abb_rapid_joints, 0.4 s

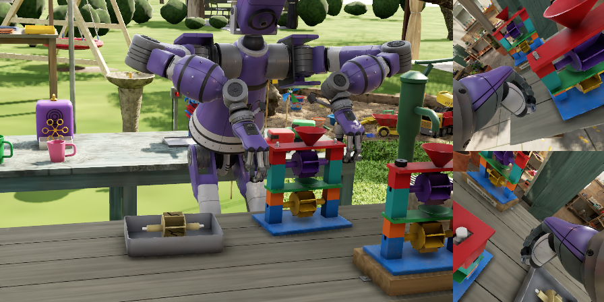R joints 136 46 -118 104 62 -51 65, 590 -166 176, 1 0 -100, 99 12 0, 19, tips 15 30 124, 24 63 125, 6 64 125, -10 43 56. L joints 135 56 -115 135 48 -74 95, 463 167 174, 0 -1 -100, -99 -11 0, 18, tips 15 -31 124, 24 -63 125, 6 -65 125, -10 -43 56. Torso joints 384. Base. Camera 2097 -772 665, -91 32 -25, 32 95 4
T_ROB_R: MoveAbsJ [135.9,46.2,-117.9,104.5,61.6,-50.6,65.3], vmax, fine, tool0;
T_ROB_R: g_MoveTo 19.0;
T_ROB_R: Set_thumb [15.3,29.6,124.0];
T_ROB_R: Set_index [23.6,63.0,125.0];
T_ROB_R: Set_middle [6.4,64.1,125.1];
T_ROB_R: Set_ring [-9.9,42.7,55.8];
T_ROB_L: MoveAbsJ [134.5,56.0,-115.1,134.8,48.1,-74.3,94.6], vmax, fine, tool0;
T_ROB_L: g_MoveTo 18.1;
T_ROB_L: Set_thumb [15.3,-30.7,123.9];
T_ROB_L: Set_index [23.9,-62.7,124.9];
T_ROB_L: Set_middle [5.6,-64.9,125.2];
T_ROB_L: Set_ring [-10.0,-42.7,55.6];
Set_torso [383.7];
Set_base [0.0,0.0,0.0];

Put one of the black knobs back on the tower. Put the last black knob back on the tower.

T_ROB_R: MoveAbsJ [146.9,44.7,-113.6,111.3,72.9,-59.4,63.9], vmax, fine, tool0;
T_ROB_R: g_MoveTo 4.0;
T_ROB_R: Set_thumb [17.3,48.5,117.9];
T_ROB_R: Set_index [21.8,54.8,121.9];
T_ROB_R: Set_middle [5.9,53.4,120.4];
T_ROB_R: Set_ring [-9.9,42.7,55.7];
T_ROB_L: MoveAbsJ [145.8,50.2,-107.5,129.7,66.9,-80.4,91.2], vmax, fine, tool0;
T_ROB_L: g_MoveTo 3.3;
T_ROB_L: Set_thumb [16.6,-50.5,117.0];
T_ROB_L: Set_index [22.6,-54.2,122.1];
T_ROB_L: Set_middle [5.4,-54.1,121.2];
T_ROB_L: Set_ring [-10.0,-42.2,55.7];
Set_torso [382.7];
Set_base [0.0,-0.1,0.0];
